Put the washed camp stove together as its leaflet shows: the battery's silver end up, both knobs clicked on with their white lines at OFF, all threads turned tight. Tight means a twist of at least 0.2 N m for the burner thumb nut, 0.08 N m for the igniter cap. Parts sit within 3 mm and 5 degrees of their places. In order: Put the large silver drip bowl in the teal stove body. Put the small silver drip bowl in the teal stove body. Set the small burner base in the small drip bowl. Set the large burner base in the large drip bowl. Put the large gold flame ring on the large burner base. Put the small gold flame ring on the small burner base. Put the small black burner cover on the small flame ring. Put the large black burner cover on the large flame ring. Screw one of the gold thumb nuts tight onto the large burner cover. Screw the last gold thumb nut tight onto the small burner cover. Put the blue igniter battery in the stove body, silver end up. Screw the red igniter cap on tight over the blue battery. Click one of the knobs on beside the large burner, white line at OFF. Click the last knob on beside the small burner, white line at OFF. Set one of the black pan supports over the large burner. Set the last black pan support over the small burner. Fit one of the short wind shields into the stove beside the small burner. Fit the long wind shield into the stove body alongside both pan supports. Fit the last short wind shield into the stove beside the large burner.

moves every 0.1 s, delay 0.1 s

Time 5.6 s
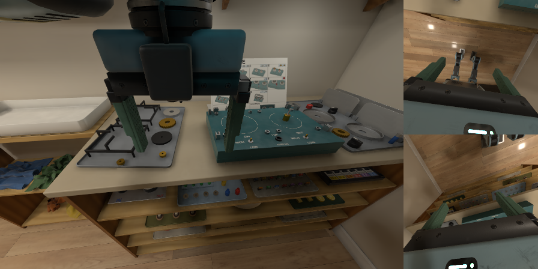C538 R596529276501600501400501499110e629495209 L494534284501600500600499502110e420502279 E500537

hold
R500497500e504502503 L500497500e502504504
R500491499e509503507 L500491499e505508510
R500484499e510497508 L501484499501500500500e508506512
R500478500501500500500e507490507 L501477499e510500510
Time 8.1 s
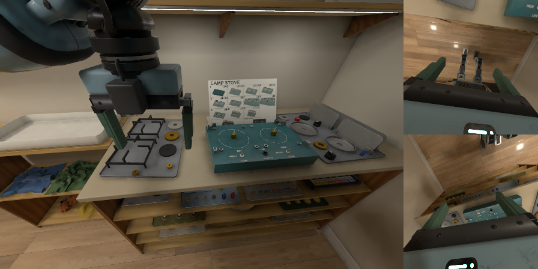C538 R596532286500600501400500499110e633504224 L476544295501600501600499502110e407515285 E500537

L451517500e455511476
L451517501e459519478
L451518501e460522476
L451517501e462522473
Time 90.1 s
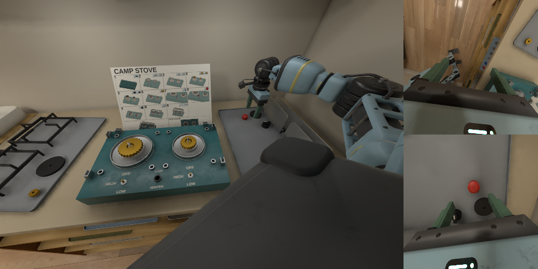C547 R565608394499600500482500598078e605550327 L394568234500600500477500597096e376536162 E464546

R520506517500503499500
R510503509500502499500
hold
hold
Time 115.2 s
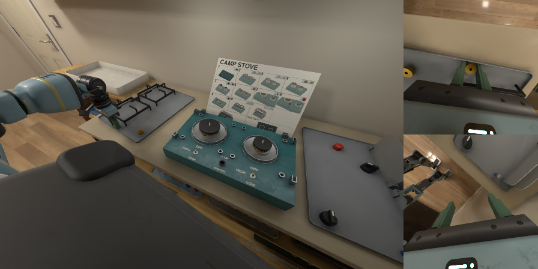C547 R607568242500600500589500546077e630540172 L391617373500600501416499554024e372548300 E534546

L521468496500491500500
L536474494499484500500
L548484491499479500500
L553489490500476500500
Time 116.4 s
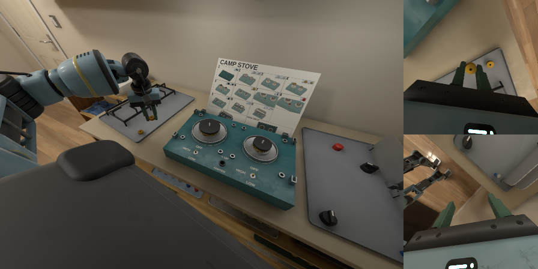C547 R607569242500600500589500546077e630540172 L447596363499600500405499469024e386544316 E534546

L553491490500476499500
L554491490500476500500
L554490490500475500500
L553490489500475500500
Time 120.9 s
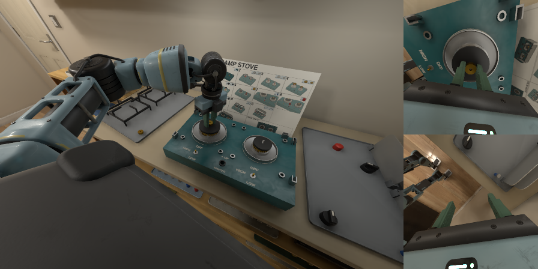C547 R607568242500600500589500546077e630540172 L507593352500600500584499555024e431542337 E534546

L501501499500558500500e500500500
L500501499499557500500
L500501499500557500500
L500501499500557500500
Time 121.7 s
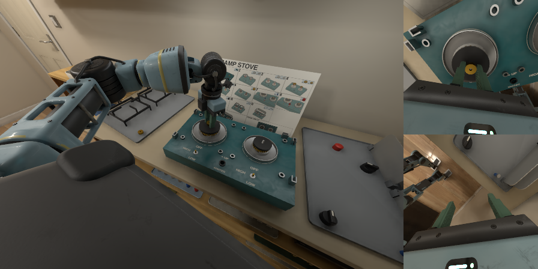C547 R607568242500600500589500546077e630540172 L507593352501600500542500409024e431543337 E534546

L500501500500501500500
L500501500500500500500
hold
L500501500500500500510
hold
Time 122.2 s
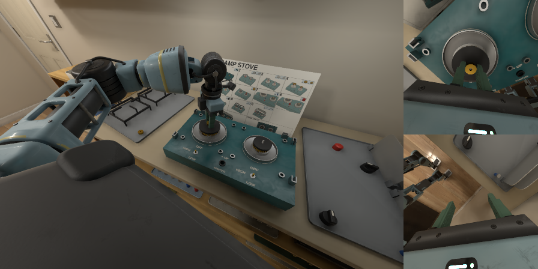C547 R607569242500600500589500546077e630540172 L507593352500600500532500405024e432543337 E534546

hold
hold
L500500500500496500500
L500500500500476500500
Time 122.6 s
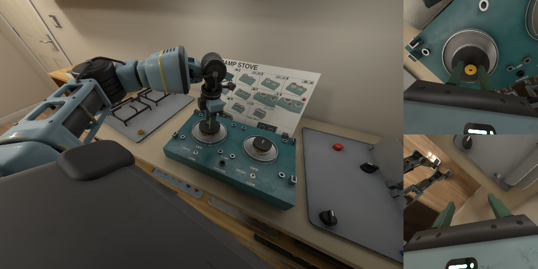C547 R607568242500600500589500546077e630540172 L507593352500600500533500406034e432544337 E534546

L500500500500455500500
L500500500500446500500e500497500
L500500500500444500500
L500500500500444500500
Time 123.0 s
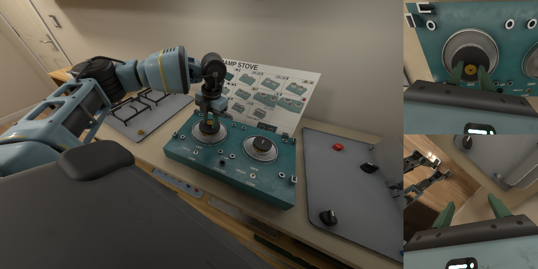C547 R607568242500600500589500546077e630540172 L507593352500600500584500446034e432543337 E534546

L500500500500445500500
L500500500500444500500e500497500
L500500500500444500500
L500500500500444500500
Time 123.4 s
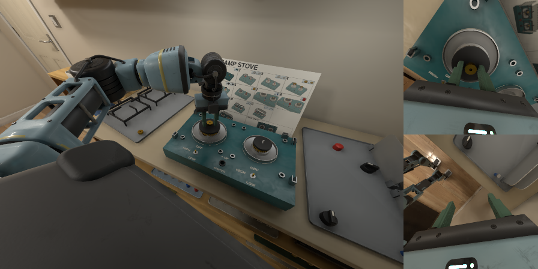C547 R607568242500600500589500546077e630540172 L507593352500600500596500528034e431542337 E534546

L500500500500443500500
L500500500500444500500
L500500500500444500500e501497500
L500500500500444500500
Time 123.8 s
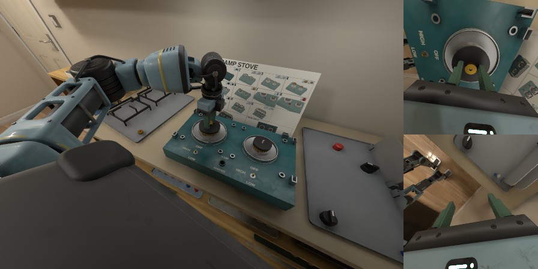C547 R607568242500600500589500546077e630540172 L507593352500600500542500591034e431542337 E534546

L500500500500444500500
L500500500500444500500
L500500500500444500500e501497500
L500500500500444500500
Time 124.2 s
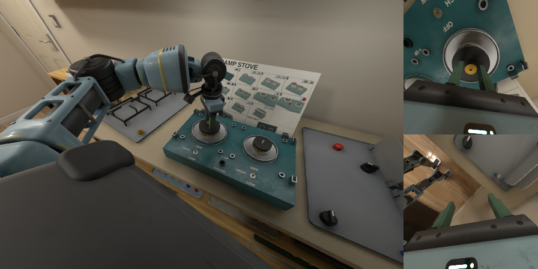C547 R607568242500600500589500546077e630540172 L507593352501600500459500591034e431542337 E534546

L500500500500445500500
L500500500500444501500
L500500500500443501500e502497500
L500500500500444500500
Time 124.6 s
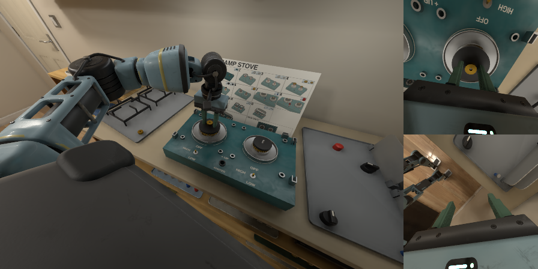C547 R607568242500600500589500546077e630540172 L507593352500600500404500529034e432541337 E534546

L500500500501445500500
L500500500500444500500e501497500
L500500500500444500500
L500500500500445500500
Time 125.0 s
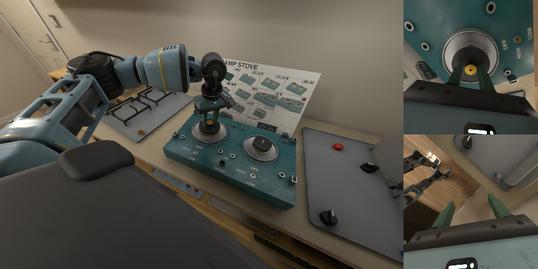C547 R607568242500600500589500546077e630540172 L507593352501600500415500447034e432540337 E534546

L500501500500458500500
L500500500500474500478
L500500500500488500500
L500500500500496500500
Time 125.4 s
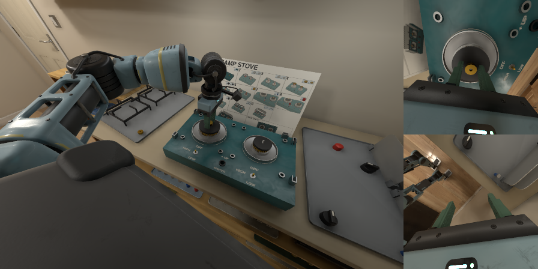C547 R607568242500600500589500546077e630540172 L507593352501600500455500411027e431540337 E534546

L500500500
L500500500500502500490
L500500500500520500490e501498500
L500500500500541500500
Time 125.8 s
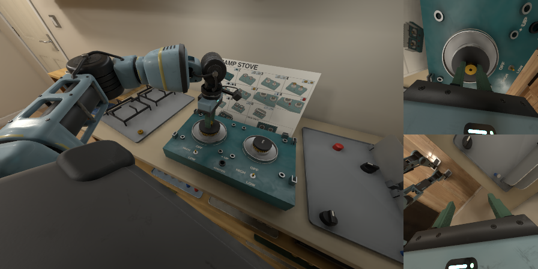C547 R607568242500600500589500546077e630540172 L507593352501600500452500412024e431540337 E534546

L500500500500552500500
L500500500500555500500
L500500500500556500500e500499500
L500500500500556500500
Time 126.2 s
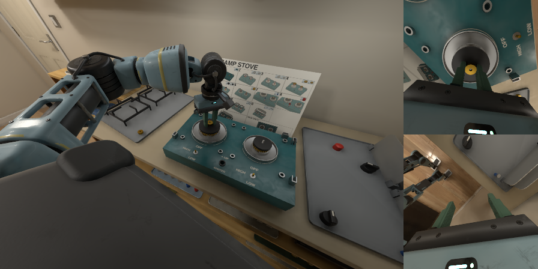C547 R607568242500600500589500546077e630540172 L507593352500600500404500472024e431541337 E534546

L500500500500555500500
L500500500500556500500
L500500500500556500500
L500500500500555500500e501500500
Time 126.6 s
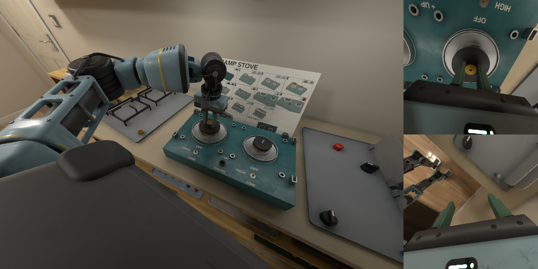C547 R607568242500600500589500546077e630540172 L507593352500600500416500554024e431541337 E534546

L501500500500555500500
L501500500500555500500
L501500500500555500500
L501500500500556500500e500499500
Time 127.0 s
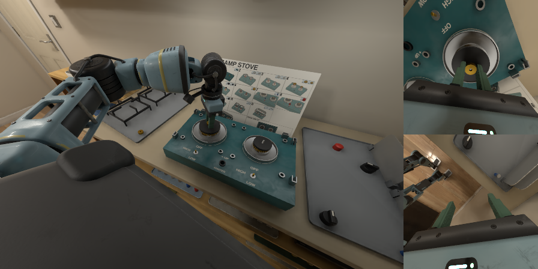C547 R607568242500600500589500546077e630540172 L507593352500600500483500599024e432542337 E534546

L501500500500557500500
L501500500500556500500
L501500500500556500500
L501500500500556500500
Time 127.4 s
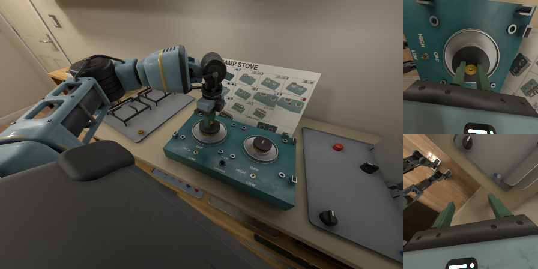C547 R607568242500600500589500546077e630540172 L507593352500600500563500577024e432542337 E534546

L501500500500556500500e500499500
L501500499500555500500
L500500499500555500500
L500500499500556500500
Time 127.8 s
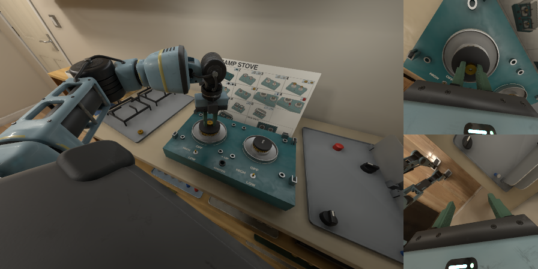C547 R607568241500600500589500546077e630540172 L507593352501600500600499504024e431542337 E534546

L500500499500556500500e501499500
L500500499500556500500
L500500499500555500500
L500500500500554500500
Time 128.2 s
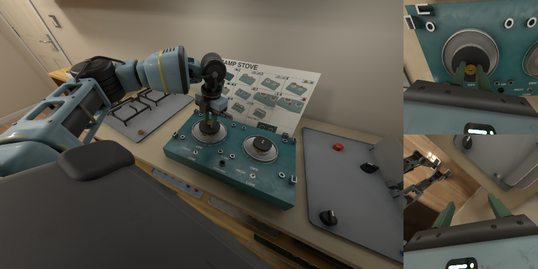C547 R607568242500600500589500546077e630540172 L507593352501600500569500428024e431543337 E534546

L500500500500537500500
L500500500500515500500
hold
hold
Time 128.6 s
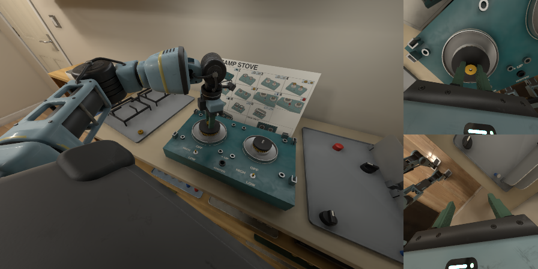C547 R607568242500600500589500546077e630540172 L507593352501600500532500405024e431544337 E534546

L500500500500499500510
hold
L500500500500498500500
L500500500500481500500
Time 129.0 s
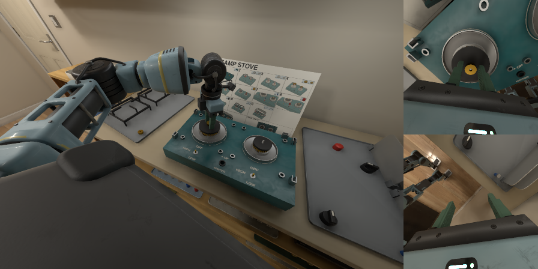C547 R607568242500600500589500546077e630540172 L507593352501600500533500406034e431544337 E534546

L500500500500459500500e501496500
L500500500500447500500
L500500500500445500500
L500501500500444500500
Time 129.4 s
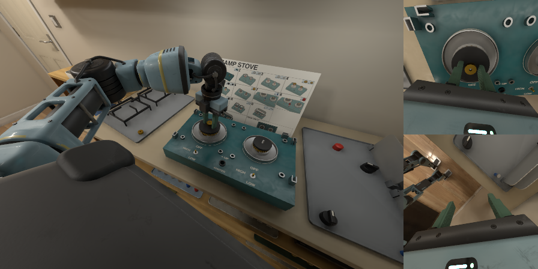C547 R607568242500600500589500546077e630540172 L507593352500600500582500442034e431543337 E534546

L500500500500444500500e500497500
L500500500500443500500
L500500500500444500500
L500500500500444500500
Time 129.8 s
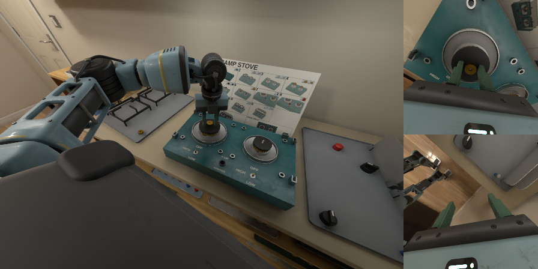C547 R607568242500600500589500546077e630540172 L507594352500600500597500523034e432542337 E534546

L500500500500444500500
L500500500500443500500e501497500
L500500500500444500500
L500499500500444500500
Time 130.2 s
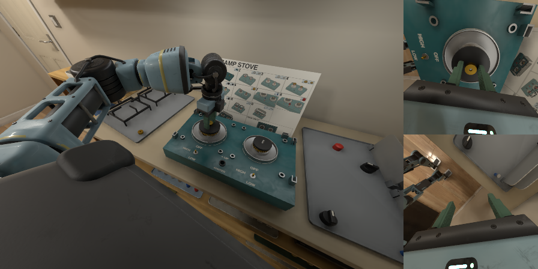C547 R607568242500600500589500546077e630540172 L507594352500600500546500589034e432542337 E534546

L500500500500443500500
L500500500500443500500e500498500
L500500500500444500500
L500500500501445500500
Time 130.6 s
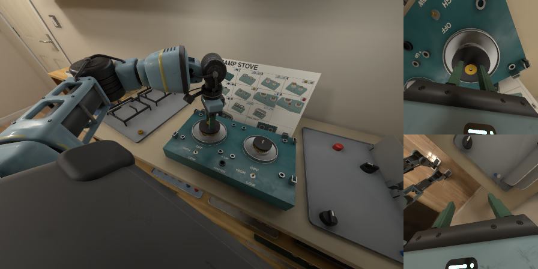C547 R607568242500600500589500546077e630540172 L507593352500600500464500593034e432542337 E534546

L500500500500444500500e501498500
L500500500500444500500
L500500500500443500500
L500501499500444500500e501498500
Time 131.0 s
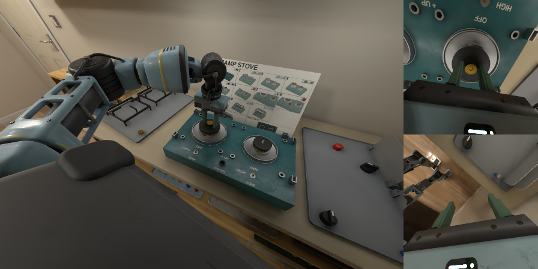C547 R607568242500600500589500546077e630540172 L507594352501600500406500534034e431541337 E534546

L500500500500444500500
L500500500500445500500
L500500500500444500500e501496500
L500500500500444500500
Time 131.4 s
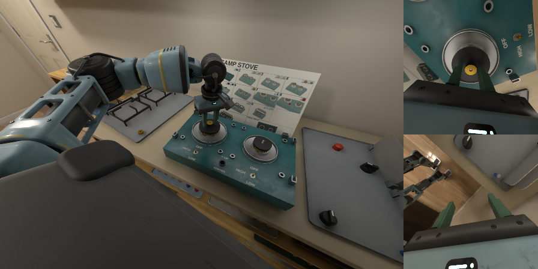C547 R607568242500600500589500546077e630540172 L507594352501600500413501451034e431541337 E534546

L500499500500455500500
L500500500500471500478
L500500500500485500500
hold
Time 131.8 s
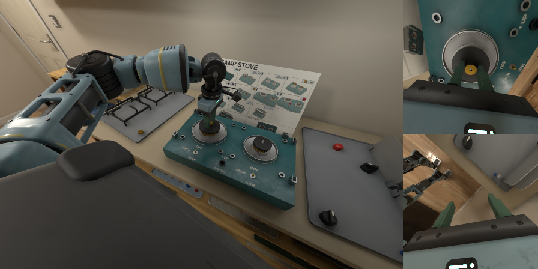C547 R607568242500600500589500546077e630540172 L507593352501600500454501411025e431540337 E534546

hold
L500500500500500500490
L500500500500515500490
L500500500500538500500
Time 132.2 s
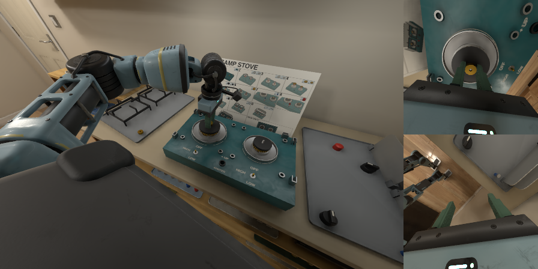C547 R607568242500600500589500546077e630540172 L507593352501600500453501412024e431540337 E534546

L500500500500551500500
L500500500500554500500e501499500
L500500500500555500500
L500500500500555500500
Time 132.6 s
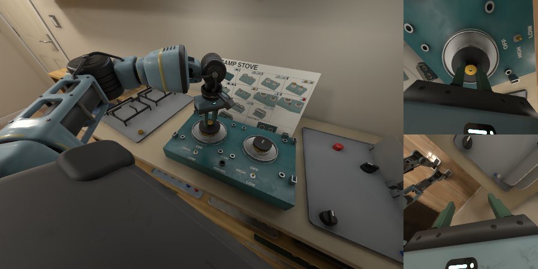C547 R607568242500600500589500546077e630540172 L507594352501600500405501468024e431541337 E534546

L500500500500555500500
L500500500500556500500
L500500500500556500500e501499500
L501500500500556500500
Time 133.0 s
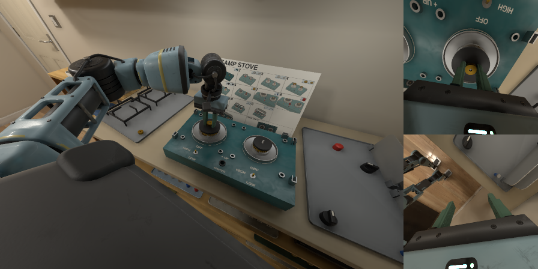C547 R607568242500600500589500546077e630540172 L507594352501600500413501550024e431542337 E534546

L501500500500555500500
L501500500500556500500
L501500500500556500500
L501500500500555500500e501499500
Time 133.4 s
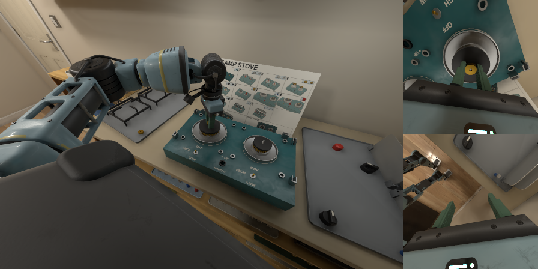C547 R607569242500600500589500546077e630540172 L507594352500600500480500598024e432542337 E534546

L501500500500555500500
L501500500500556500500
L501500500500556500500
L501500500500556500500e500499500
